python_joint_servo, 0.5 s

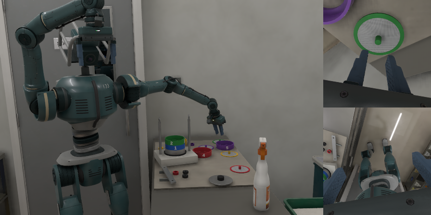R joints 156 8 -129 63 -24 106 -140, 408 -83 572, 0 0 -100, 0 -100 0, 110. L joints 82 110 -119 56 99 -47 -134, 63 841 73, -5 34 -94, -99 -13 0, 30. Torso joints 489. Base. Camera 1465 -500 601, -83 53 -18, 55 84 -3
right.servo_j([2.728, 0.147, -2.253, 1.096, -0.426, 1.854, -2.444])
right.gripper.move(0.110)
left.servo_j([1.424, 1.921, -2.083, 0.980, 1.731, -0.813, -2.343])
left.gripper.move(0.030)
torso.move(0.489)
base.move(0.000, 0.000, 0.000)

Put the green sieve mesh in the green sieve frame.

left.servo_j([1.437, 1.907, -2.113, 0.963, 1.746, -0.798, -2.347])
